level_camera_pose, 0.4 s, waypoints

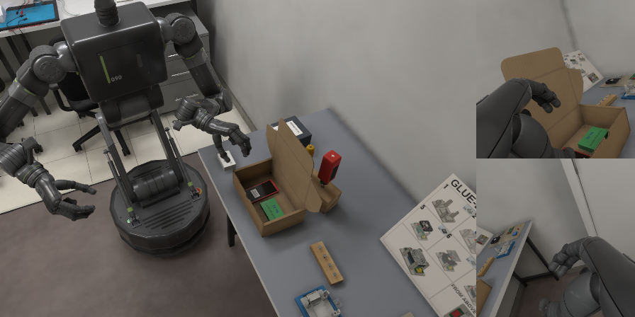R -395 812 541, 86 48 15, 16 1 -99, 40, tips 15 19 124, 24 74 125, 6 74 125, -10 40 66, -21 39 60. L -2 870 753, 44 71 -55, -77 61 16, 60, tips 15 -9 124, 23 -84 125, 6 -84 125, -10 -40 66, -21 -39 59. Base. Camera 1033, 0 76 65, 100 -1 0
R401703385586548515516501401040t500500500i500500500m500500500r500500500l500500500 L500717438544571445423561516060t500500500i500500500m500500500r500500500l500500500 B500500500

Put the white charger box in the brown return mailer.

L500717438545571445423561516060 B543411628
